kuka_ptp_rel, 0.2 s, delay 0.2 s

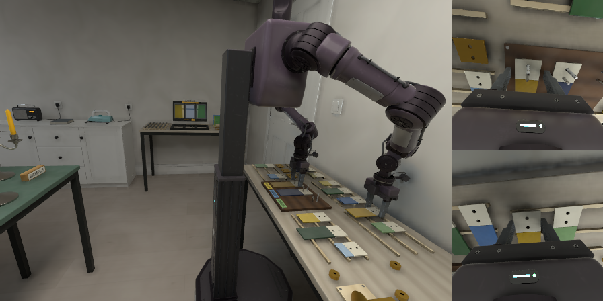R joints 56 32 -93 69 -59 -19 122, 473 -190 31, 1 0 -100, 1 -100 0, 55. L joints 46 33 -100 101 -59 -42 149, 272 93 33, 0 0 -100, 1 -100 0, 69. Torso joints 885. Base. Camera -266 -824 478, 16 95 -28, 99 -15 4

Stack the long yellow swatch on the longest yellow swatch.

R: PTP_REL {A1 -0.17, A2 -0.88, A3 0.84, A4 5.96, A5 -3.24, A6 -3.10, A7 6.60}
R: GRIP(43.9)
L: PTP_REL {A1 2.88, A2 4.81, A3 1.69, A4 0.74, A5 -0.65, A6 4.14, A7 -3.61}
